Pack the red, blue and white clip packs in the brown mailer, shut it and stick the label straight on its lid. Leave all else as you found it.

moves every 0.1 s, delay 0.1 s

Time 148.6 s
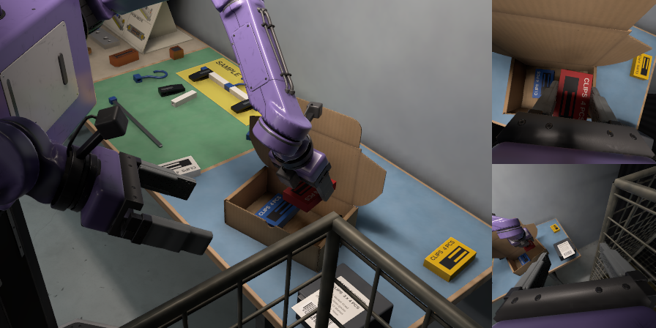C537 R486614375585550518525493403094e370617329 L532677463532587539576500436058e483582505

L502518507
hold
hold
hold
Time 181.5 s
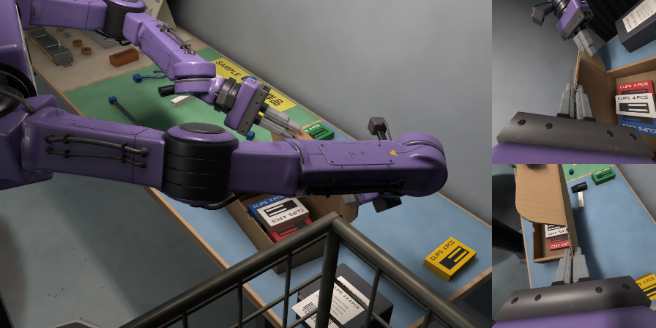C537 R546669450470576557589500546006e485608393 L524652474589536471457588478006e429631560

L500509500510500479500
L500509500511500479500e491526493
L501509500511500479500
L501509500511499479500
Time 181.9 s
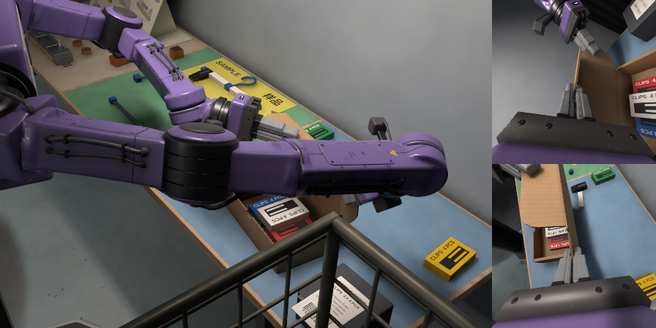C537 R547669450470576557589500546006e485608393 L523655474596514474484598492006e426638559

L501509501511499478500
L502509502511499478500
L502508502511499479500
L502507501509499482500
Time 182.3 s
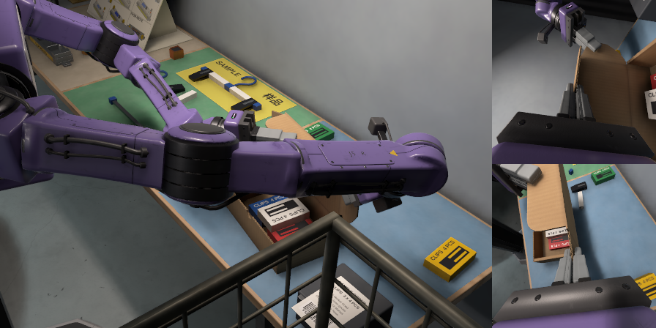C537 R547669450471576557589500546006e485608393 L523657474596492475509599505006e423646556

L502505501506499487500
L502501501501500497500e499504496
L501498501497499507500e499500502
L501495501493499515500
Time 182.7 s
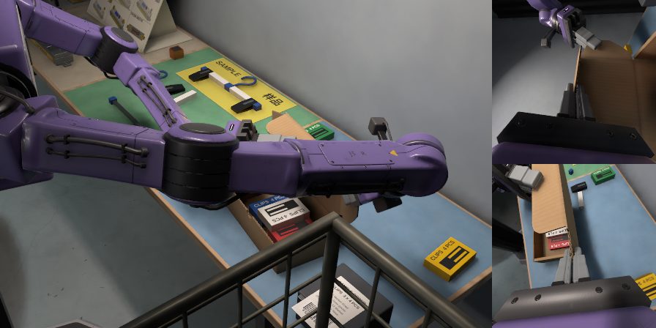C537 R547669450471576557589500546006e485608393 L524659474595482474521597511006e423649554

L501493501490499518500
L501493501489499520500
L502492501489499521500
L502492501489500521500
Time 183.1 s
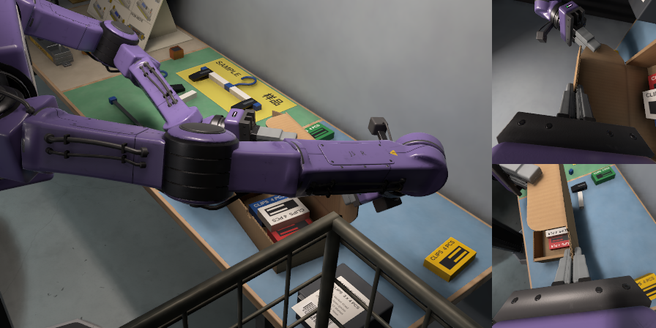C537 R547669450470576557589500546006e485608393 L523657474597500475500600500006e423646556

L502493501489500520538e508481506
L502493501490500519500e507483504
L502494501492499517500
L501496501495500511500
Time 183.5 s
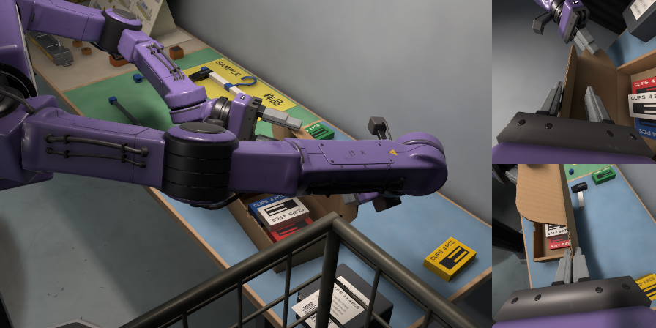C537 R546669450470576557589500546006e485608393 L524654474594520474477596488044e426639559

hold
L500499500499500502500
hold
hold
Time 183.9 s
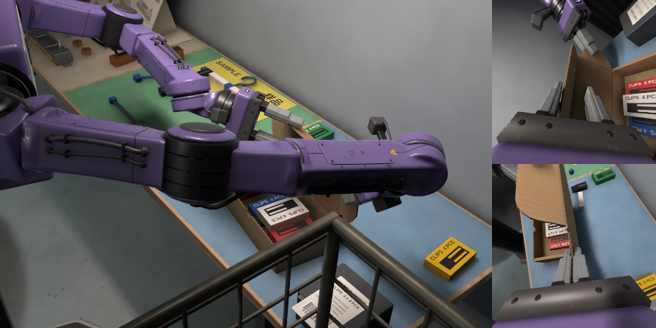C537 R546669450470576557589500546006e485608393 L524654474593526473469594484044e427636559

hold
L494498502
L488495504499500502500
L476490508497500504500
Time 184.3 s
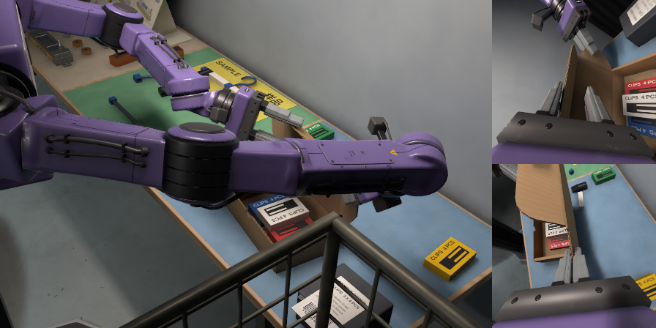C537 R546669450470576557589500546006e485608393 L524653474593526473469594484044e427636559

L466484512496500507500
L458479517495500510500
L457476521494500513500
L465479525492500516500e482480530
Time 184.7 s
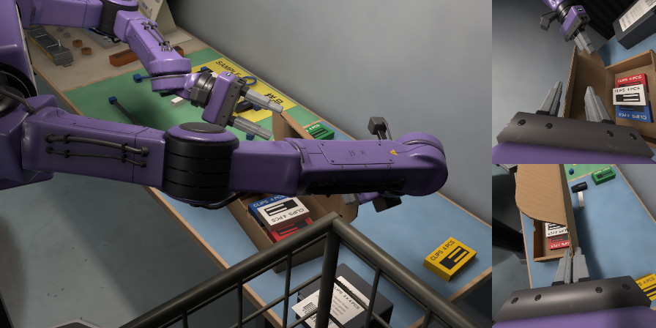C537 R546669450470576557589500546006e485608393 L512648479590532472461590480044e424632567

L475484528491500519500e481481528
L487491530490499521500e483483523
L496497532490499522500e484485520
L502502532490499523500e486489516
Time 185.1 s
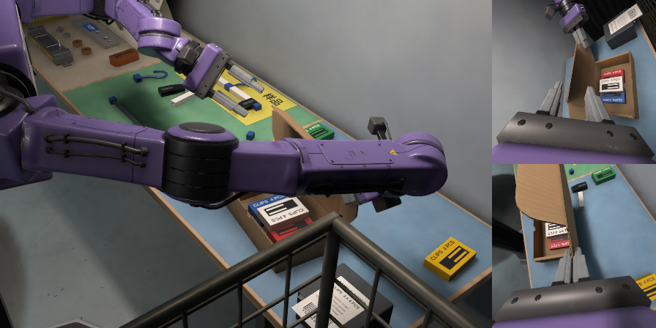C537 R546669450470576557589500546006e485608393 L504643487583546468446579472044e417626577

L505506532489500523500e488492512
L506510530489500523500
L507512529489500522500
L508513528489500522500
